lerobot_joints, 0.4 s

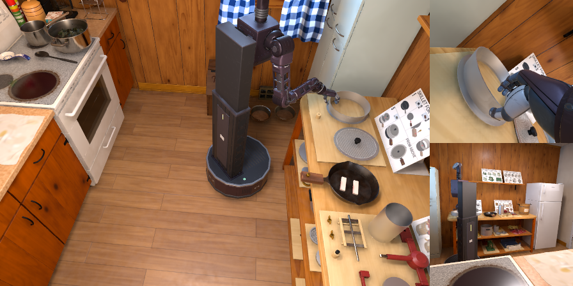R joints -3 12 -4 96 -37 -57 48, 459 -310 78, 17 -36 -92, 81 -48 33, 36, tips 13 15 104, 18 64 105, 4 64 105, -10 64 102, -23 65 92. Torso joints 803. Base. Camera -918 -1077 1352, 35 54 -77, 84 -54 0
{"j1.pos": -2.8, "j2.pos": 12.3, "j3.pos": -3.9, "j4.pos": 95.9, "j5.pos": -36.7, "j6.pos": -57.0, "j7.pos": 48.2, "grip.pos": 45, "thumb_x.pos": 12.7, "thumb_y.pos": 14.9, "thumb_z.pos": 104.3, "index_x.pos": 17.7, "index_y.pos": 63.6, "index_z.pos": 105.1, "middle_x.pos": 3.6, "middle_y.pos": 63.9, "middle_z.pos": 105.4, "ring_x.pos": -10.1, "ring_y.pos": 63.5, "ring_z.pos": 101.9, "little_x.pos": -22.8, "little_y.pos": 65.4, "little_z.pos": 92.0, "t1.pos": 803.2, "forward.pos": 0.0, "left.pos": 0.0, "turn_left.pos": 0.0}

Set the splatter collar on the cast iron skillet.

{"j1.pos": -2.0, "j2.pos": 12.5, "j3.pos": -6.3, "j4.pos": 89.0, "j5.pos": -40.3, "j6.pos": -53.6, "j7.pos": 54.9, "grip.pos": 45, "thumb_x.pos": 12.7, "thumb_y.pos": 15.0, "thumb_z.pos": 104.3, "index_x.pos": 17.7, "index_y.pos": 63.4, "index_z.pos": 105.1, "middle_x.pos": 3.7, "middle_y.pos": 64.2, "middle_z.pos": 105.8, "ring_x.pos": -10.1, "ring_y.pos": 63.6, "ring_z.pos": 101.8, "little_x.pos": -22.9, "little_y.pos": 65.3, "little_z.pos": 92.0, "t1.pos": 803.1, "forward.pos": -0.1, "left.pos": 0.0, "turn_left.pos": 0.0}
